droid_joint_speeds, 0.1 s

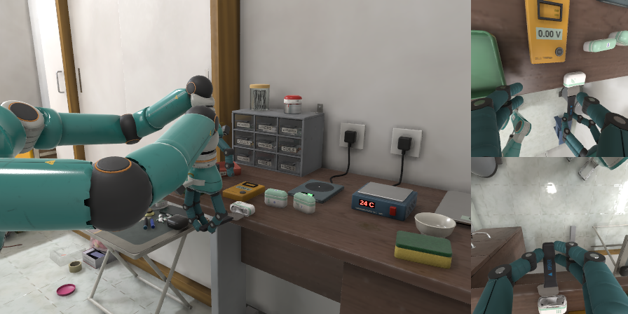R joints 117 29 -63 78 82 -94 -62, 554 66 18, 3 9 -100, -71 70 4, 13, tips 0 -17 145, 12 13 146, -12 15 147. L joints 87 68 -24 96 -93 98 -6, 590 240 82, 16 -30 -94, 63 -70 34, 84, tips 0 51 146, 12 -49 147, -12 -49 147. Torso joints 268. Camera 536 -670 365, 11 96 -25, 99 -12 0

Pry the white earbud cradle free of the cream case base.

[0.02, 0.00, 0.01, 0.00, 0.01, -0.02, 0.01, 1.00, 0.000, 0.000, 0.000, 0.000, 0.000, 0.000, 0.000, 0.000, 0.000, 0.68, -0.21, -0.79, -0.32, 0.02, 0.03, 0.14, 0.33, 0.000, 0.000, 0.000, 0.000, 0.000, 0.000, 0.000, 0.000, 0.000, -0.011]
